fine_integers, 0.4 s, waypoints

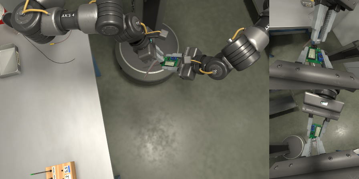R 466 -128 227, 18 54 -82, 98 -16 11, 16. L 479 -96 188, -48 -62 -63, -85 51 14, 39. Camera 780 -297 961, -27 6 -96, 22 98 0
46565,-12839,22671,-20543,-18111,-7498,1643,47950,-9641,18786,11908,-19412,3877,3943

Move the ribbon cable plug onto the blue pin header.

46828,-11918,23183,-17829,-21748,-8283,0,47952,-9649,18717,11912,-19421,3903,2976
